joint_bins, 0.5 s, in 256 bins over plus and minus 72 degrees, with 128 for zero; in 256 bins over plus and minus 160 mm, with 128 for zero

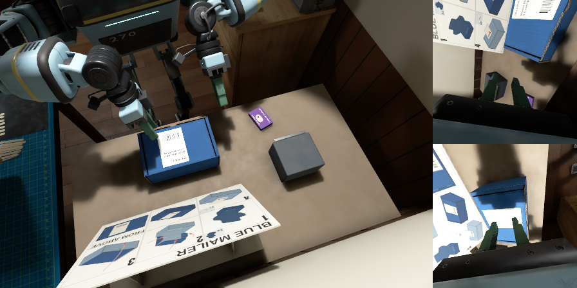R joints 144 28 -97 103 -86 74 -9, 544 -60 144, 33 18 -93, -94 12 -32, 31. L joints 151 41 -104 126 63 -77 -5, 544 146 170, 74 -3 -67, -66 9 -74, 30. Torso joints 343. Base. Camera 888 -14 735, -37 15 -92, 39 92 0

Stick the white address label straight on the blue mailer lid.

135 148 130 135 136 135 115 93 128 129 128 128 128 128 128 70 127 128 128 128
